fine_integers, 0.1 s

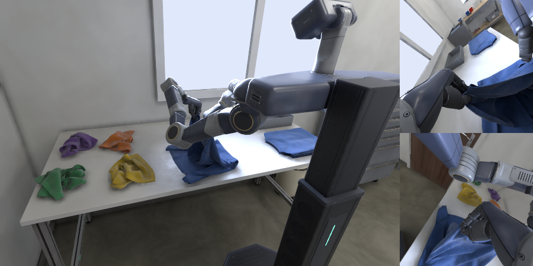R 360 215 1022, 0 0 -100, 12 99 0, 0, tips 14 40 125, 22 49 125, 4 50 127, -12 47 122, -28 49 109. L 555 222 1018, 3 -16 -99, -16 97 -16, 0, tips 15 -38 125, 21 -51 126, 4 -49 126, -13 -47 122, -27 -49 109. Base. Camera -480 598 1491, 83 -32 -46, -34 -94 4
36014,21549,102182,-1853,-31310,-54,0,1422,3976,12471,2181,4927,12536,442,5047,12662,-1240,4687,12169,-2781,4887,10870,55514,22197,101835,-2596,31068,-2514,0,1519,-3771,12489,2139,-5060,12575,427,-4866,12606,-1296,-4743,12163,-2721,-4863,10900,0,0,0

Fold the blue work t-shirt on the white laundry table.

36182,19759,103578,-1854,-31294,-19,0,2149,8330,9795,1748,2398,11057,510,3465,11784,-1240,4679,12169,-2779,4891,10870,55744,20050,103397,-2585,31098,-2016,0,2205,-8162,9837,1807,-2392,11184,504,-3473,11823,-1290,-4810,12142,-2714,-4860,10900,6,-5,-2
